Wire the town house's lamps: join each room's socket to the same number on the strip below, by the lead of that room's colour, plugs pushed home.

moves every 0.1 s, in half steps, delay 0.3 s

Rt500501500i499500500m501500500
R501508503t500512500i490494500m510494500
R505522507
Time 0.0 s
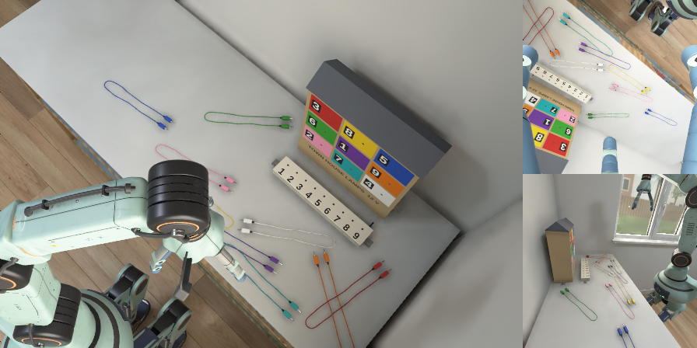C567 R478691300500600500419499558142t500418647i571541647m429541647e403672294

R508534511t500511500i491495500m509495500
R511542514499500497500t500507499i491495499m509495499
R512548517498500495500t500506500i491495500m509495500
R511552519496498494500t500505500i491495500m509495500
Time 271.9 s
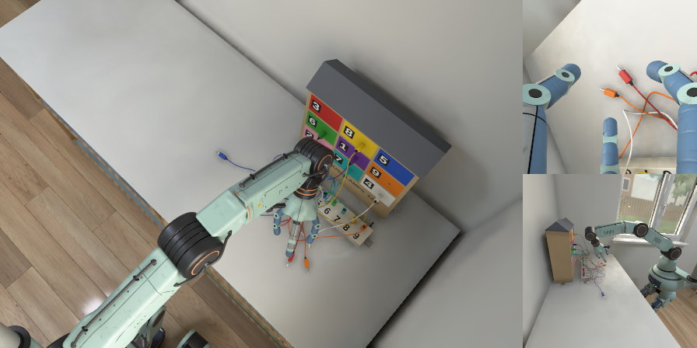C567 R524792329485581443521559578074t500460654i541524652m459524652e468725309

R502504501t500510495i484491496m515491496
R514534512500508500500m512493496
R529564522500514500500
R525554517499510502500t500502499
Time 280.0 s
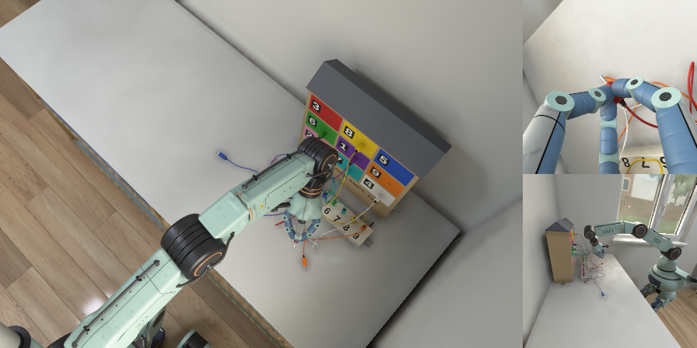C567 R527790332491582444515557581002t500497644i512504645m490504646e469726309

R473452536473438504500t500511493i479491487m521490486
R476456537473438504500i478491486m522489485
R481458537476438503500t500512492i477490485m523489484
R487460538476438503500i477490484m524489483
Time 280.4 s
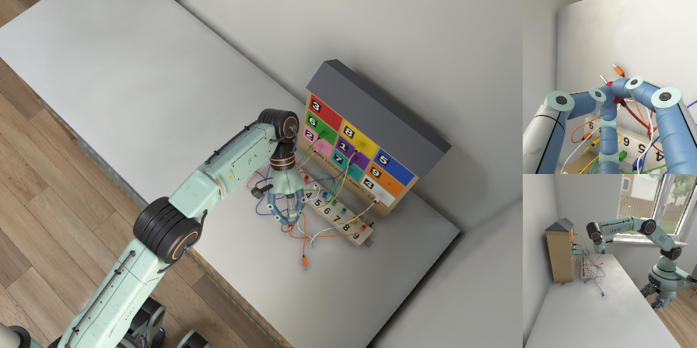C567 R521777339518571432477571567001t500497643i512504645m490504645e457718315

R492460538473436504500
R496464538474438502500
R500464540476436503500t500512492
R502464539475438505500
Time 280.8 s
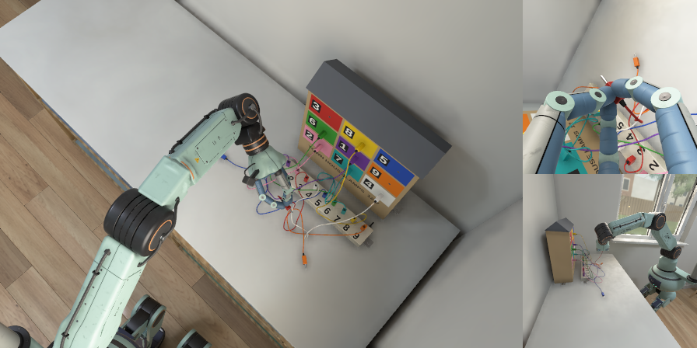C567 R518767348549559435450579534000t500498643i511504645m490504645e445709316

R502464539475438505500
R506464541476436503500
R508466542476438503500
R511466544476438503500
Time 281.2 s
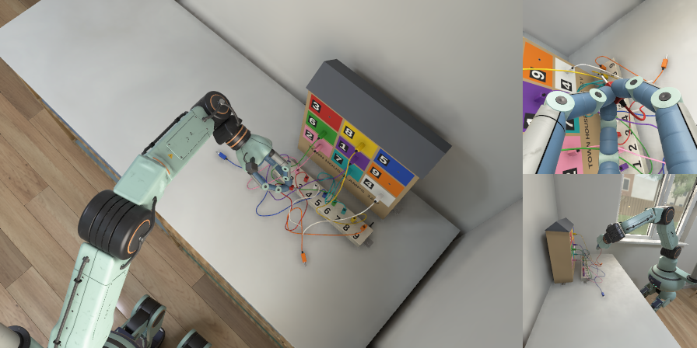C567 R519759357574550455440580491000t500498643i511504645m490504645e437700312

R515464546476438503500
R518464548476440503500
R524466550478442504500
R535472554478442504500
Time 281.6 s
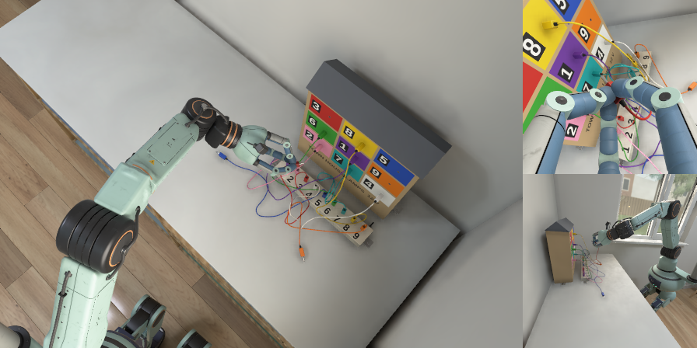C567 R522751368587546485453572450000t500498643i511504645m490504645e432691305

R544480554480446503500
R551494550487462504500
R551506542494480504500
R533506523
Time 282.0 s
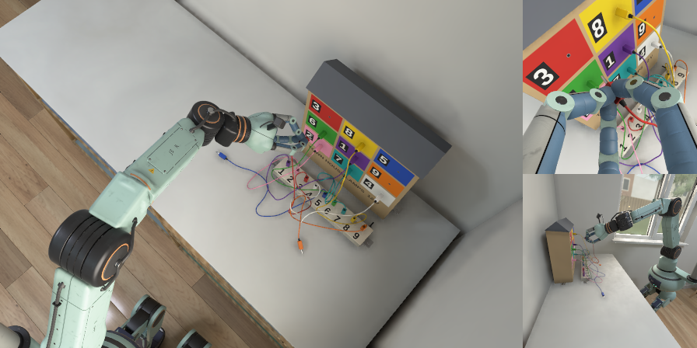C567 R528744380586549515479559422000t500498643i511504645m490504645e432687299

R512502508501498498500
hold
Ri477491484
hold
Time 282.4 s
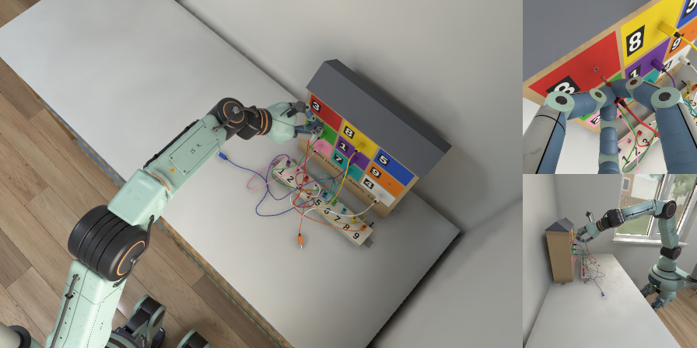C567 R536745388582552524489555417000t500498643i511504645m490504645e438691302

R504500500505496496500
R506500501509492491500i477491485
R504500500508494493500
hold
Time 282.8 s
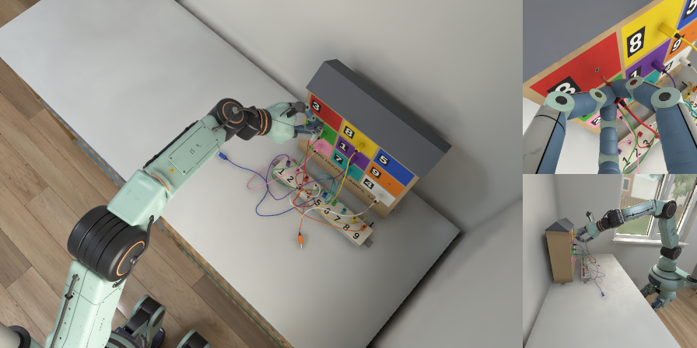C567 R536745388583550525491556418000t500498643i511504645m490504645e438691302

hold
R503498504495500504500
R505496507491500509500
R506500510
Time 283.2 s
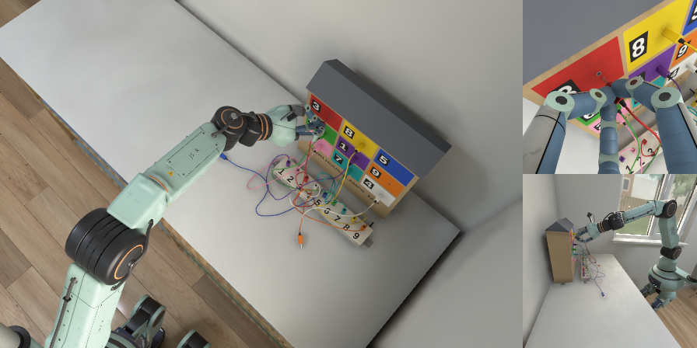C567 R537745388584546530496560420000t500498643i511504645m490504645e437690300

R507504508
R509502509
R510500512
hold
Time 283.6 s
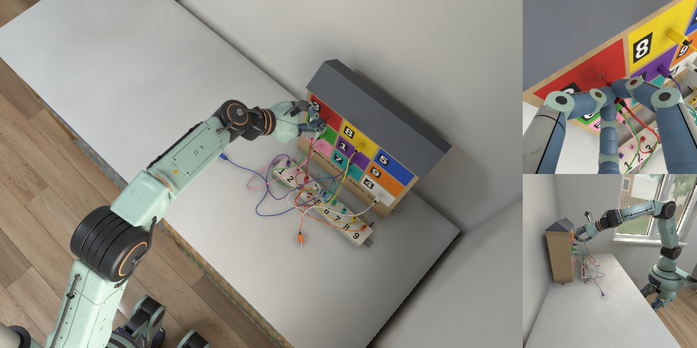C567 R538745390582550528493556418000t500498643i511504645m490504645e439692302

R503500504500500500500
hold
hold
R510502507i476492485
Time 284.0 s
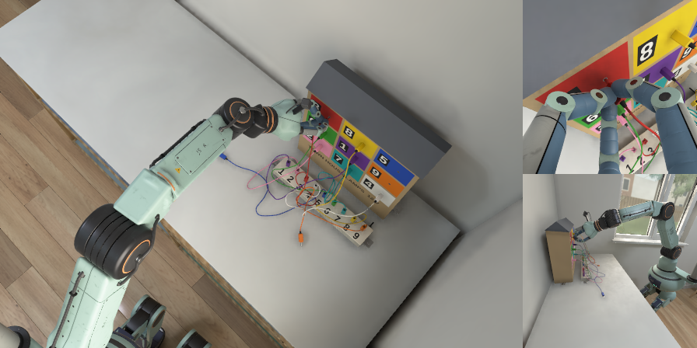C567 R539745391582550528493556418000t500499642i511504645m490504645e440693303

R514502512
R517504515
R517504515i477491485m523487483
R520508514t500509494
